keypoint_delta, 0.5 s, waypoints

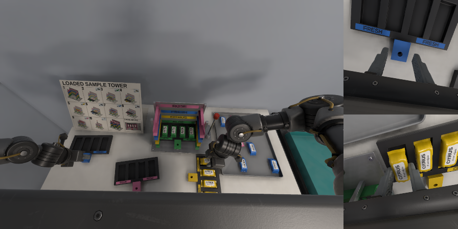R 186 724 209, -14 99 1, -6 0 -100, 31. L -456 722 227, 1 96 26, 100 -1 0, 50. Base. Head 1 56. Camera 771, 0 83 56, 100 0 0

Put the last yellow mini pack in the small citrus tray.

R501518498499499495500500506 L500500500 B500500500
